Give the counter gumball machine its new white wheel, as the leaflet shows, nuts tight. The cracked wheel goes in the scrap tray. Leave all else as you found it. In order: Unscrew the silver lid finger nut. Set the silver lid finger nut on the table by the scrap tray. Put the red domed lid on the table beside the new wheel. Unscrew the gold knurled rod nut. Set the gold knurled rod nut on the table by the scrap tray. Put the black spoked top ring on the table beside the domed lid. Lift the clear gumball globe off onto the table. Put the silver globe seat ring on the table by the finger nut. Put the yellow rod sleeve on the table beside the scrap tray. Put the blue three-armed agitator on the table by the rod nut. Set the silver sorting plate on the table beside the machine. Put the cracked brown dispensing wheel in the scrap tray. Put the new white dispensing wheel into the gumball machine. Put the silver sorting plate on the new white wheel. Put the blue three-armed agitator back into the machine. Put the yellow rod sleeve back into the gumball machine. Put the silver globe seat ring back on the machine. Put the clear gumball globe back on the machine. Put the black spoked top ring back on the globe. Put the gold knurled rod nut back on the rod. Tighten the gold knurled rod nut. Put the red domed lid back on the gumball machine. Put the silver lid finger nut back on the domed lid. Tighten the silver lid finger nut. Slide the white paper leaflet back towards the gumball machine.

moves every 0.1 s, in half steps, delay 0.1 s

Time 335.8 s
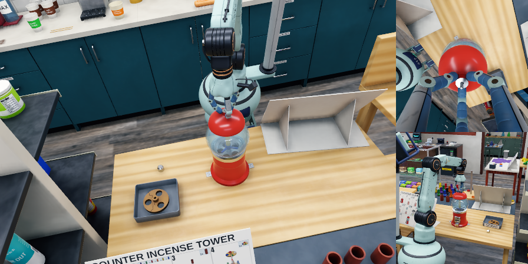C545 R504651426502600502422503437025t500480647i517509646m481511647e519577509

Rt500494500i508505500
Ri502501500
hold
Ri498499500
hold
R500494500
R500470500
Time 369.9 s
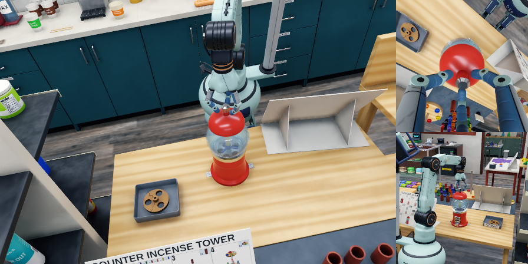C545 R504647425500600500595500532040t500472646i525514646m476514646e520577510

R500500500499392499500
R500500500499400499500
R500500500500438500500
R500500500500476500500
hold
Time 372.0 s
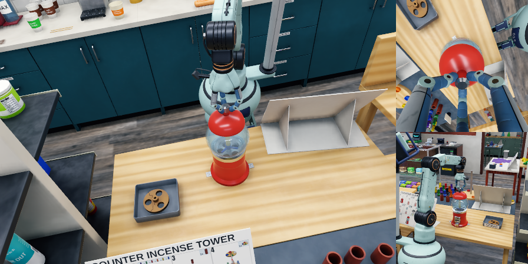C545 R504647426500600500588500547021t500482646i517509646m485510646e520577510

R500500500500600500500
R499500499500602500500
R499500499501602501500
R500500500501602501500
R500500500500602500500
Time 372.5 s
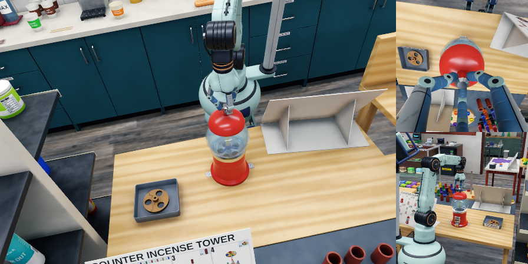C545 R504647426500600500593500464021t500482646i517509646m485510646e520577510

R500500500499602501500
R500500500500602500500
R500500500500604500500m521485486
R499500499501602501500
R500500500501602501500
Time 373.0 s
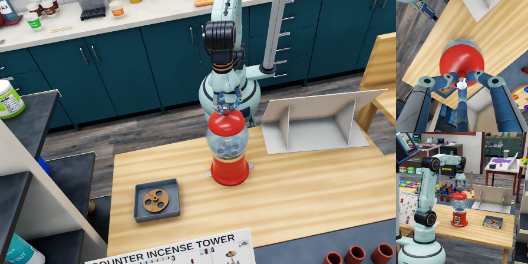C545 R504647426500600500516500401021t500482646i517509646m485510646e520577510

R500500500499604501500
R500500500499602501500
R500502500500604500500
R499502499500602500500t500518490i476490486m520484486
R501502499501602501500
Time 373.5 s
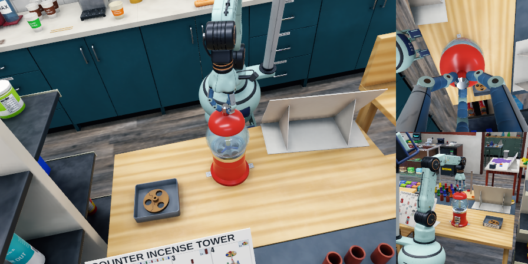C545 R504648426500600500428500431021t500482646i517507646m486511646e520577510

R501502499501602501500m518482487
R500502497499596501500i474493486m517481487
R500500497499560501500
R500500494500522500500i471497485m516481487
hold
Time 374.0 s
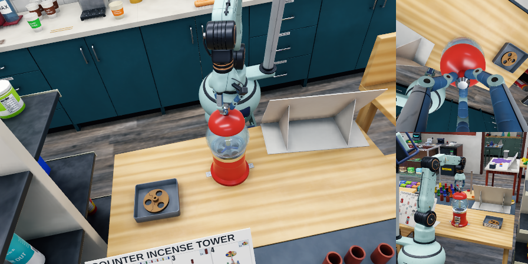C545 R505648426500600500400500497020t500482646i518503645m486511646e520577510

R497500500500502500500i474500488m518478486
hold
Ri474501488
R497500500500506500500m518477485
R497502500499542501500i473502487m517477485
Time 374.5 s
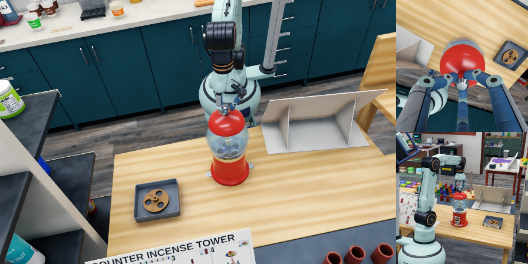C545 R505648425500600500400500498020t500482645i517503645m485511646e520577510

R497502500499574501500
R499500501500558500500t501518491i473504488m517476485
Rt501518491i473506488m515473485
hold
Rt501518491i473508488m514471484
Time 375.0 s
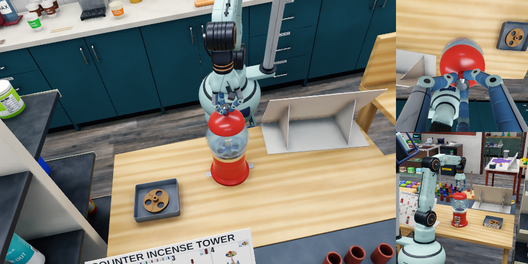C545 R504648425500600500406500534020t500483645i517501645m486513646e520577510

Rt501514493i479504491m514478488
Rt500505498i494500498m505493497
Rt500499500i501501500m499500500
Rt500497500i502502500m497501500
Rt500496500i503504500m495502500
Rt500482500i515513501m483506500
Rt500470500i526523501m474510500
Rt500476500i521519501m477509500
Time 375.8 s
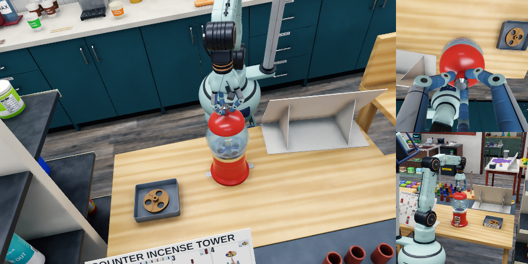C545 R504648425500600500406500535035t500474646i523506645m480517646e520577510

Ri512511500
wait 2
Ri500501500
hold
R500498500
R500494500
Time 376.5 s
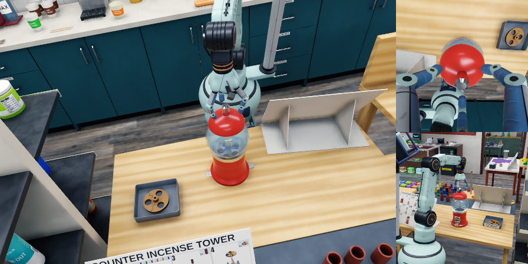C545 R504648425500600500406500535084t500450646i543524646m457525646e520577510

R500476500
R500454500
R500436503
R502430510
R505434527
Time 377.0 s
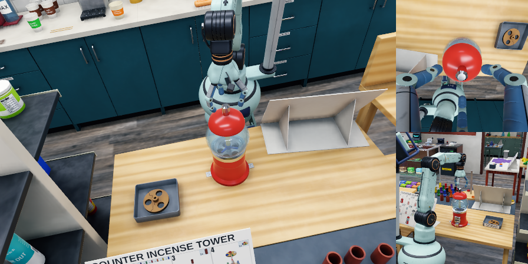C545 R504636426500600500406500535084t500450646i543525646m457525646e520577512

R507442545
R509448558
R512452560
R510460551
R505472535
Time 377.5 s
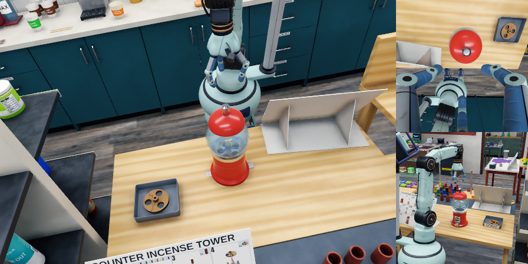C545 R506623438500600499406500535084t500450646i543525646m457525646e522574522

R502486518
hold
hold
hold
R521508501500488497500t500505500i496498500m504497500
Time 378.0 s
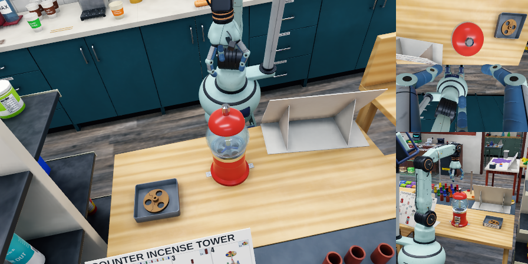C545 R507619443500600500406500535084t500450646i543525646m457525646e523574526

R543518504498476493500
R553524506497468492500t500505500i496498500m504497500
R557524504498466490500t500504500i496498500m504497500
R557524504500466489500t500505500i493496500m506496500
R557526504500464489500t500502500i498499500m502499500
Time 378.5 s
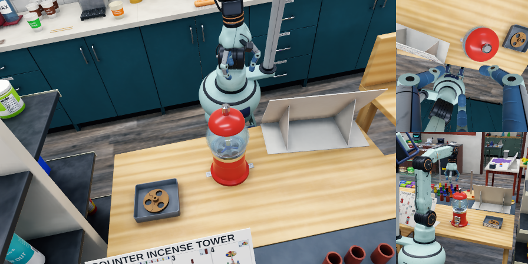C545 R520624444506600500401506510071t500457646i538522646m462522646e522573529

R557526504500466489500t500507499i491495498m509495498
R558524503500466489500t500499500i501501500m499501500
R557524504501466490500t500498501
R557524504501466490500
R557526504502466489500
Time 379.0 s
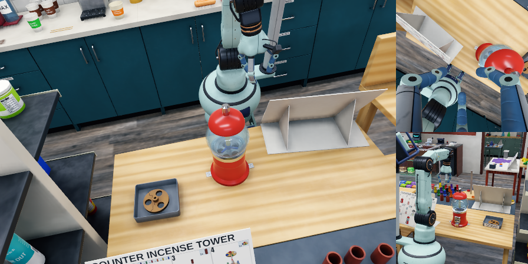C545 R535631445515599504404515478066t500459646i535521646m465520646e520573528

R557526504504464490500i501500500
R558526503504464490500
R558526503504466490500
R557526504507466490500
R557526504507466490500
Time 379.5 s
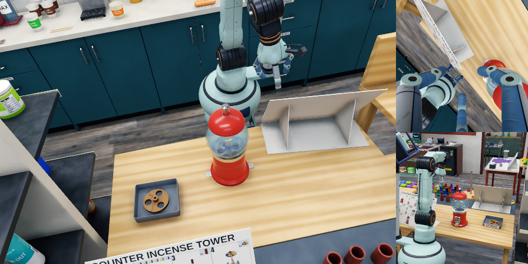C545 R551638446520597513417524449068t500458647i536521646m464521646e520574521

R558526503505464491500
R558524503505466491500
R558526503508466491500
R558526503508466491500
R558526503507464493500
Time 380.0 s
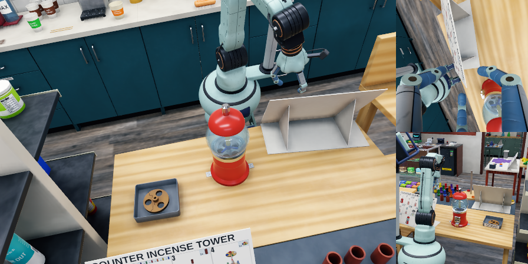C545 R567645447521594526440533427068t500458647i536521646m464521646e524577510

R560528504508464494500
R560528504510466495500
R558526503510466495500
R558526503508466494500
R558528503510466495500
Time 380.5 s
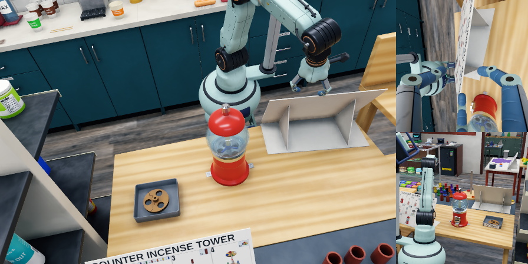C545 R581651448514591538465541415068t500458647i536521646m464521646e531582500

R558528503510466498500
R558530503510466498500
R550528503508470497500
R538524503507476498500
R523514502504486498500
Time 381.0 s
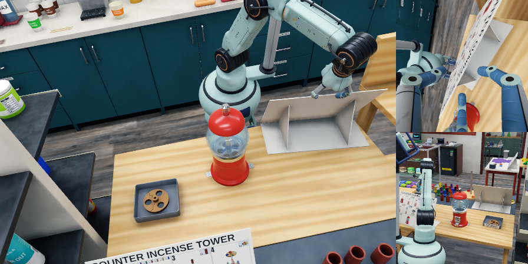C545 R596659449503587548494549413068t500458647i536521646m464521646e544591488

hold
hold
hold
R500500500500500500500
hold
hold
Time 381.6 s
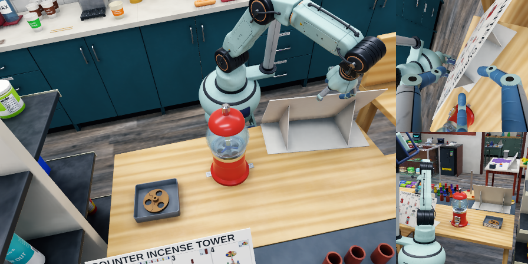C545 R599661449500586550500550414068t500458647i536521646m464521646e547593486

R500518506t500505499i496498500m504498500
R500536511t500505499
R499540516t500505500i496498500m504498500
R499536516t500504500i496498500m504498500
R499530516t500504500i496498500m504498500
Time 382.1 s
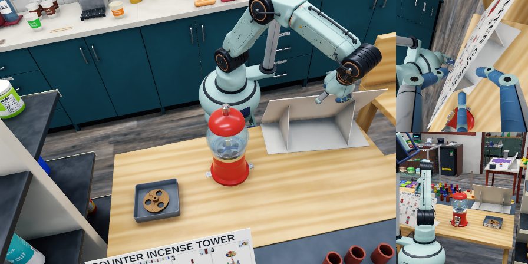C545 R599668452500586550500550414059t500463646i532519646m467519646e547593486

R502526516t500504500i496498500m504498500
R500516511t500504500i496497500m504498500
Rt500504500i496497500m503498500
Rt500504500i496498500m503498500
Rt500504500i496498500m503498500
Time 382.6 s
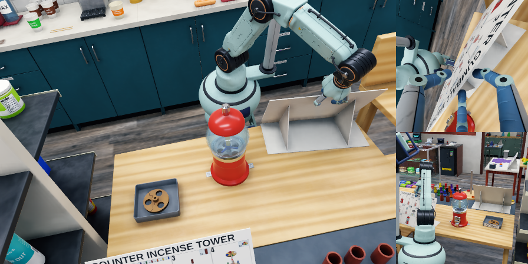C545 R599672455500586550500550414046t500470646i526515646m473516646e547592487

Rt500504500i496498500m503498500
Rt500504500i496498500m503498500
Rt500504500i496498500m503498500
Rt500504500i496498500m503498500
Rt500504500i496497500m503498500
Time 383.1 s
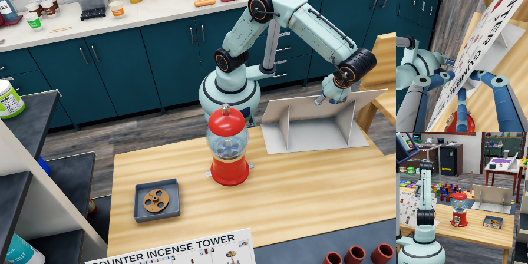C545 R599672454500587550500550413032t500477646i520512646m478513646e547592487

Rt500504500i496497500m499501500
Rt500504500i496497500
Rt500504500i496498500
Rt500504500i496498500
Rt500504500i496498500
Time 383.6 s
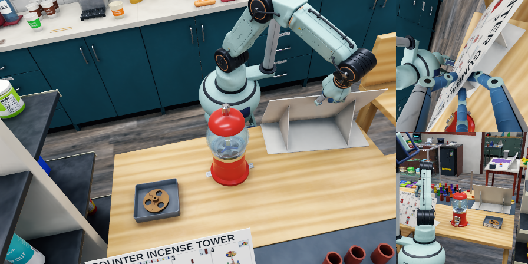C545 R599672454500587550500550413025t500483646i515509647m477514646e547592487

Rt500504500i496498500m499500500
Rt500504500i496498500
Rt500504500i496497500
Rt500500501i496497500
Rt500499500i495497500
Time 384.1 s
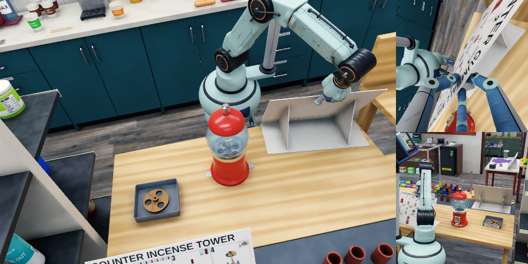C545 R599672455500586550500550414018t500488647i509505647m476514646e547592487

Ri495497500
Rt500505498i495497497m505497499
Rt500514494i486492490m515491494
Rt500521488i478487481m524486487
R500492497t500524484i475483475m526485482
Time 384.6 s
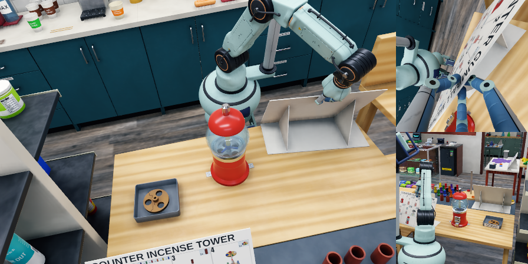C545 R599672455500586550500550414005t500491646i502505645m485508643e547592487

R498486493500498500500i478480477m518490488
R494488486500492500500t500522486i477479477m518490488
R491494478500488500500i478479477
R489498473500486500500
R488498472500486500500t500523485
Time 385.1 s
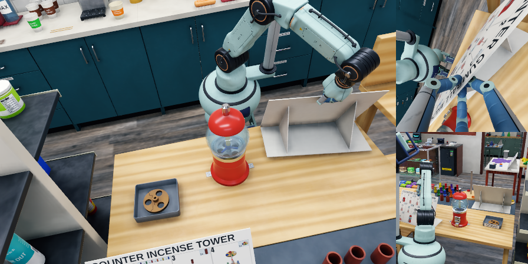C545 R597670450496587550507550414000t500492645i500505644m490506641e548594485

R489498471501486501500i476481476
R488498469501486501500
R489500471500484500500
R489500473500486500500
R494504478500490500500
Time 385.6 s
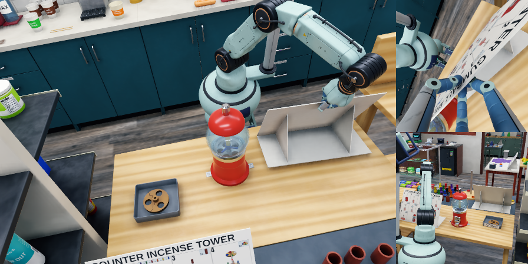C545 R594670442490587549518550415000t500493645i500506644m490506641e550599480

R498506479
R501508482
R504508484i476480475
R503506491
hold
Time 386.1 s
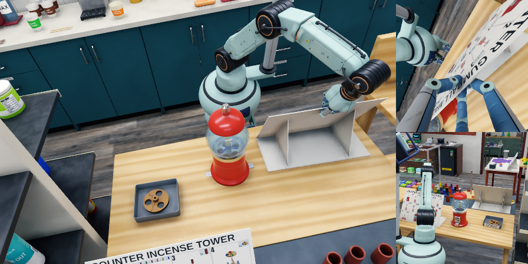C545 R594672438489587549520550416000t500493645i500506644m490506641e552602478

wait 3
R500502500t500511493i486489489m509494494
R500504500t500499500i499500500m501500500
Rt500498500i502501500m498501500
Rt500497500i504502500m497502500
R500504503t500488500i514506500m490506502
Rt500472500i530513501m478513504
